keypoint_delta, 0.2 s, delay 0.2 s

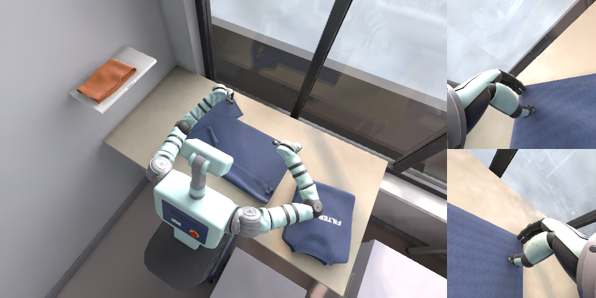R 350 1134 554, 3 100 3, 84 -4 54, 36, tips 12 15 104, 18 63 105, 4 63 105. L 3 1134 934, 2 100 3, -45 4 -89, 35, tips 12 -15 104, 17 -63 105, 4 -64 105. Base. Camera 1151, -3 89 46, 100 3 0

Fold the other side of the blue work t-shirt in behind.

R499502501497499497504499501t500500500 L500502500498501496502500504t500500500i500500500m500500500 B500500500
